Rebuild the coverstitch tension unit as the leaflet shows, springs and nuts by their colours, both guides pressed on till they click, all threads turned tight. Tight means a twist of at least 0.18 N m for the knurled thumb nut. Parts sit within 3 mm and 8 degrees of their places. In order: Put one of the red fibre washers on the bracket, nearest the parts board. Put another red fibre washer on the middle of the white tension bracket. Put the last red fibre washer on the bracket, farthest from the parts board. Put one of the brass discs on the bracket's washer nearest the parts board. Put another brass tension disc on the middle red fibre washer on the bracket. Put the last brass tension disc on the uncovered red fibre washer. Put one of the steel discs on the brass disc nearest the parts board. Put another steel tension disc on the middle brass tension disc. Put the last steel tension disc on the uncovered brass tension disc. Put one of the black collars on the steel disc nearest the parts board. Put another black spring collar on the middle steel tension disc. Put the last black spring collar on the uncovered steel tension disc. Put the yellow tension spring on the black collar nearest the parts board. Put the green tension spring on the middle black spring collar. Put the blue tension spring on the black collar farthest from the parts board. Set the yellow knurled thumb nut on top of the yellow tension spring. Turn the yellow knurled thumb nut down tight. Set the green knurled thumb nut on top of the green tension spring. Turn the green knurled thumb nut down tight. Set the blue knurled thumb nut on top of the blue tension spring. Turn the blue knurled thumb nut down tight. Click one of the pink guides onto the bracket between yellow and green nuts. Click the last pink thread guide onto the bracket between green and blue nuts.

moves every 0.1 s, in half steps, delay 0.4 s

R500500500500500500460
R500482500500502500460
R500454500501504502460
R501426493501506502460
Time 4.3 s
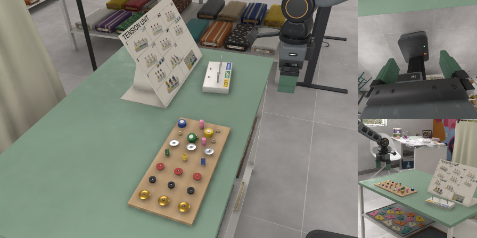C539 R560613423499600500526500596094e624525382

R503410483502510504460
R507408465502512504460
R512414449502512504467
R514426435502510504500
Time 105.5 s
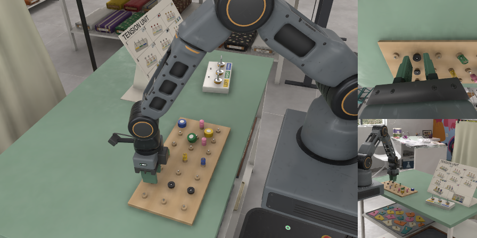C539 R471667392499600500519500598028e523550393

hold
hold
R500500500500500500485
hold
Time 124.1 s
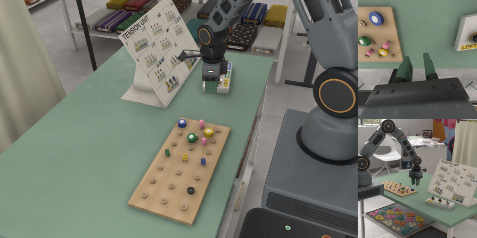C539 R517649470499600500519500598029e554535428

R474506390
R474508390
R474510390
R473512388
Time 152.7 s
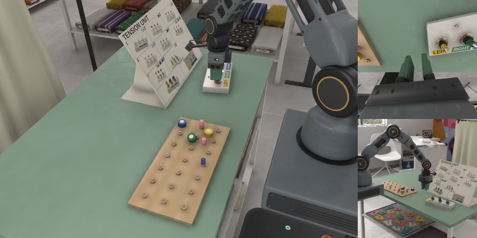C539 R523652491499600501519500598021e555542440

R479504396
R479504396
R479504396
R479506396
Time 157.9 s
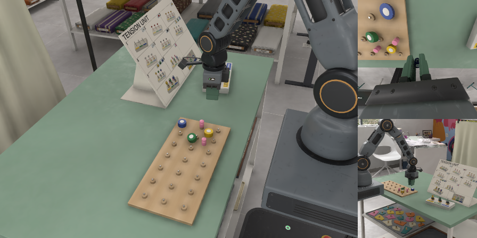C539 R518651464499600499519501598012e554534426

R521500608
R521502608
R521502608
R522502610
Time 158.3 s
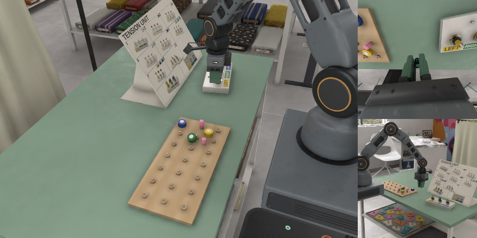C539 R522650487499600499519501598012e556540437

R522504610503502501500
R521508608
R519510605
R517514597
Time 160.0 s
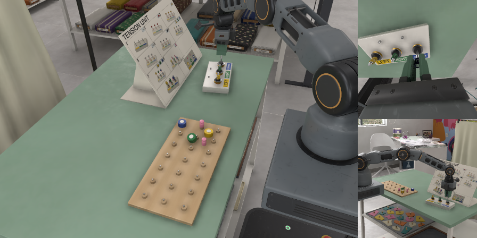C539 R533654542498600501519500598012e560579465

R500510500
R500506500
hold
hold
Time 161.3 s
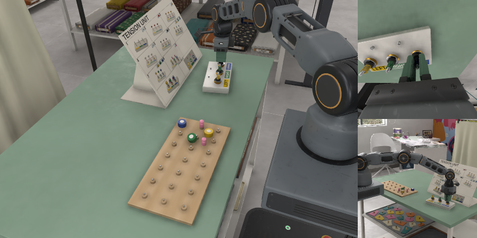C539 R533663542499600500519500598012e560586467

R502494499500500500510
R500468496
R498444487
R490446458500502500500
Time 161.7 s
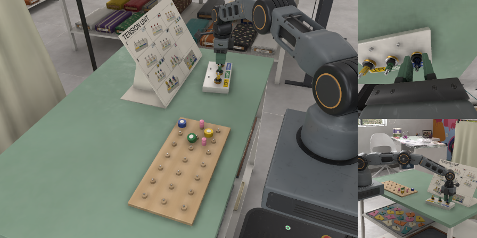C539 R533664543499600500519500598026e559587467

R484468423
R479482401500502500500
R479488392500504500500
R478494390
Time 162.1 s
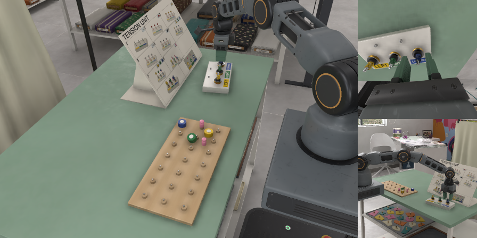C539 R533658542499600500519500598036e560581466

R478496390498502501500
R478498390498502501500
R478498390497504499500
R478500390
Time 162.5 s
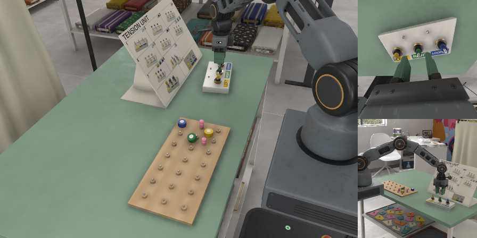C539 R529653523499600501521499598036e558559456

R478502390498502501500
R478504390498502501500
R477504393500504500500
R477506393
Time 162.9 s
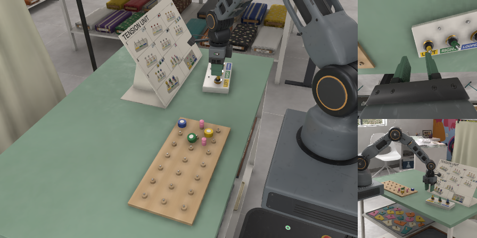C539 R524652500499600500524500597036e556546445

R479508392
R479512392497502499500
R478516395497504499500
R478520399498504501500
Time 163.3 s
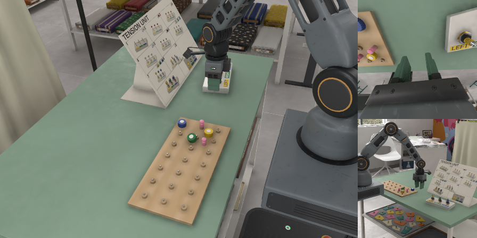C539 R520653478499600500526500597036e554538434

R481526404
R486532428498502501500
R491534460
R495524485500502500500
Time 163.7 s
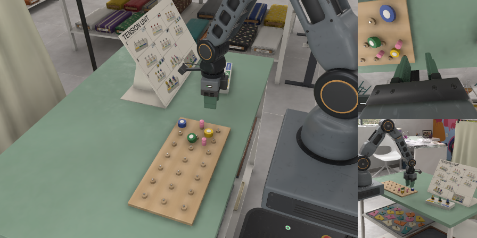C539 R516655458499600500527500596036e550535424

R498510496
hold
hold
hold
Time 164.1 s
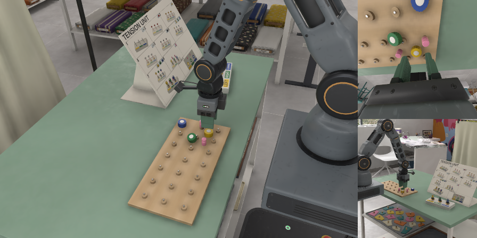C539 R513662440499600500529500596036e545536419

hold
R501512502
R501524502498500501500
R499532503
R498530501
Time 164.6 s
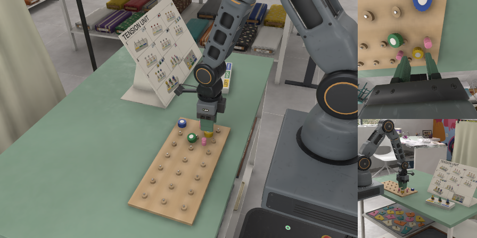C539 R513663439499600500530500596036e544536420

R500524500
R502516499
hold
hold
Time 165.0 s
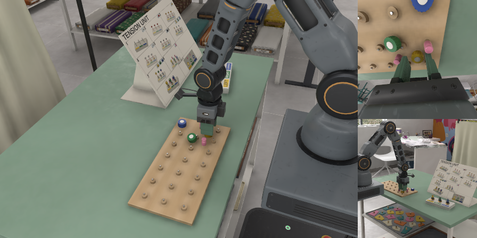C539 R513667440499600499530501596036e541539422

hold
R500500500500500500486
hold
hold
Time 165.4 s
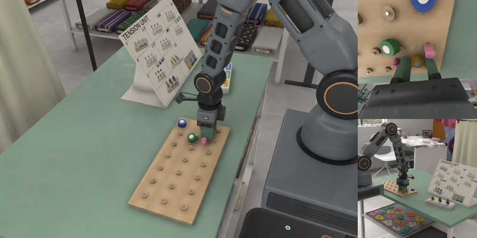C539 R513671440499600499530501596036e539542423

hold
hold
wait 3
R500488500
R501468502
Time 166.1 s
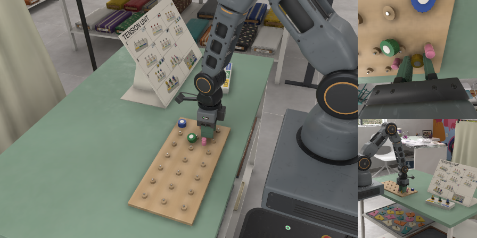C539 R513671440499600499530501596027e539542423

R504448516500498500500
R507436541500496500500
R513436565
R516448581501496497500
R517462592
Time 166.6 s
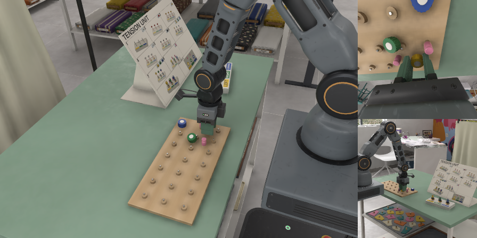C539 R513666440499600499529501596026e541540422

R518472598502496499500
R522478601
R522484601500496500500
R520488602
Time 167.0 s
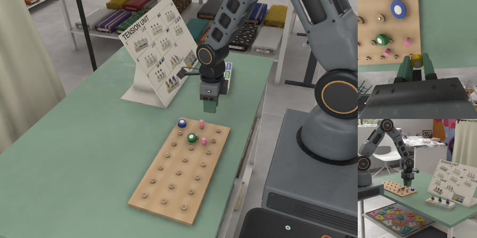C539 R515654454499600499527501596026e550534422

R520492602502496499500
R520496602
R521500604502498499500
R520506602500498500500
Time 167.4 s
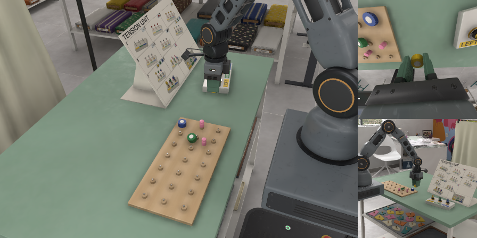C539 R520650475499600499524501597026e555536430

R519512596501496502500
R515518575503496501500
R509522549
R504520525502498499500
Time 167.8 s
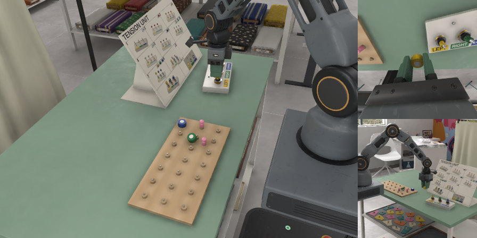C539 R523649494499600500522500597026e556542440

hold
hold
hold
hold
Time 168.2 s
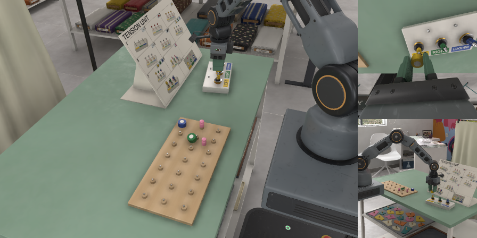C539 R527653511499600500520500598026e557551449

hold
R500502500
R498506501
R498508501498500501500
R499510498
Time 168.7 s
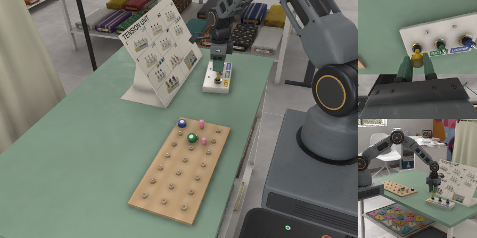C539 R527654511499600501520500598026e557552450

R500510500
R500510500
R500508500
R500508500
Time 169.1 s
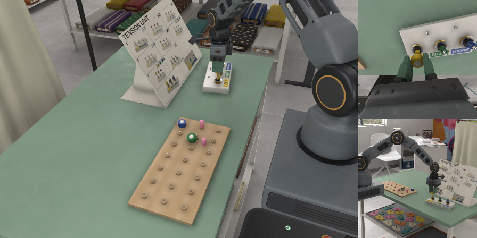C539 R526655511499600500520500598026e557553451

hold
hold
R500508500500542500500
R500508500500586500500
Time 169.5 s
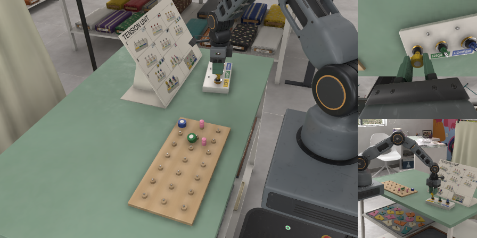C539 R527657511499600500520500598026e556554451

R500506500499606498500
R500506500499608498500
R499506498500610500500
R499506498500610500500
R499506498498610501500
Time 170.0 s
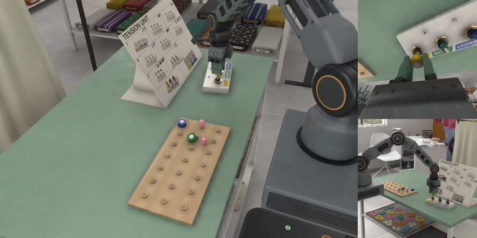C539 R526657511499600500547500588026e556554452

R499506498498608501500
R498506496498608501500
R498506496498610501500
R496506497498610501500
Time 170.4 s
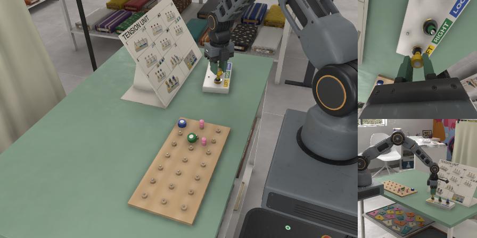C539 R527657511499600501595501531025e556554452

R496506497498610501500
R497506499498608501500
R497506499498608501500
R497506499500610500500
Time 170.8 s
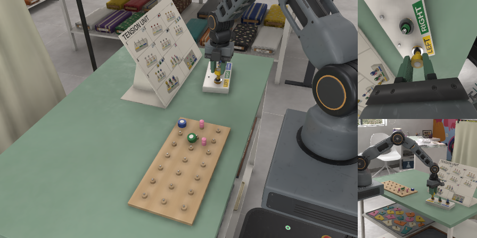C539 R527657511499600501593501464025e556554452

R497506499500610500500
R496506500498608501500
R496506500498608501500
R497506499500610500500
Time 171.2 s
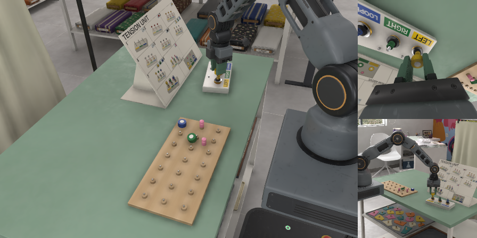C539 R527657511499600500533501406025e556554452

R498506501500604500510
R498506501500566500509
R498506501500526500500
R498506501500506500500
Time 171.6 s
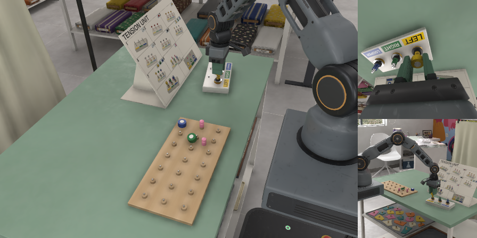C539 R527657511499600500457500410025e556554452

R498504501
hold
R500498500500492500500
R500500500500454500500
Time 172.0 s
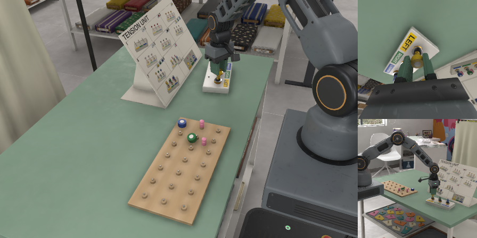C539 R527657511499600500420499440025e556554452

R500500500500412500500
R500500500500388500500
R500500500500384500500
R500500500500384500500
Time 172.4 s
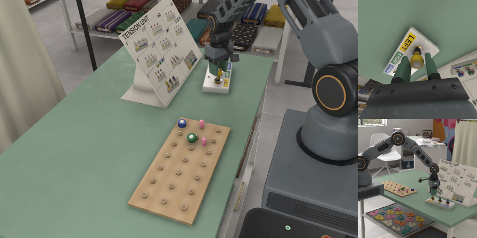C539 R527658511499600500421499439034e556554452

R500500500500384500500
R500500500500384500500
R500500500500384500500
R500500500500384500500
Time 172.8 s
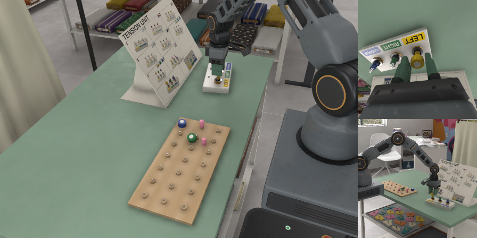C539 R527658511499600500480500402034e556554452

R500500500500384500500
R500500500500384500500
R500500500500384500500
R500500500500384500500
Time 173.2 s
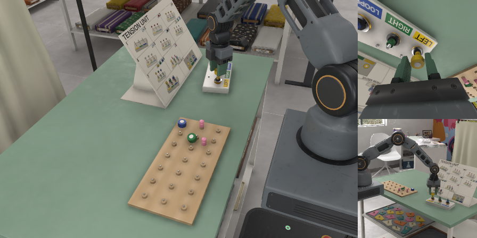C539 R527658511499600500559501419034e556554452

R500500500500384500500
R500500500500384500500
R500500500500384500500
R500500500500384500500
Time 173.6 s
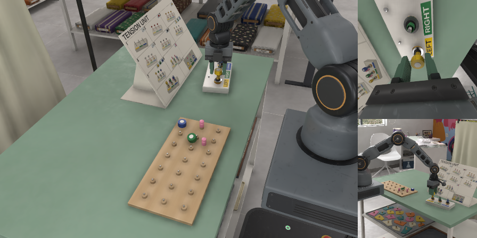C539 R527658511499600500599501490034e556554452

R500500500500386500500
R500500500500384500500
R500500500500384500500
R500500500500384500500
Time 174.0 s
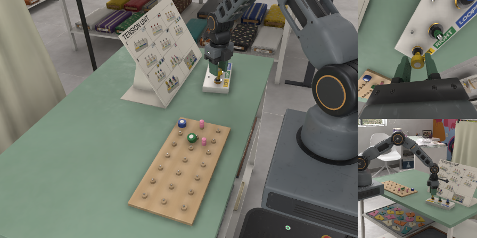C539 R527658511499600500574501567034e556554452

R500500500500384500500
R500500500500384500500
R500500500500384500500
R499500498501384502500
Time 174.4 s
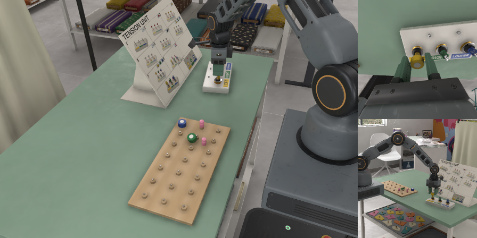C539 R527658511499600500501500600034e556554452

R499500498501384502500
R500500500500384500500
R501500502500392500500
R500500500500430500500
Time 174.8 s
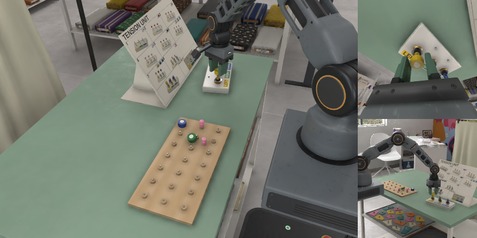C539 R527658511499600500426500568034e556555452

hold
hold
hold
R500500500500500500488
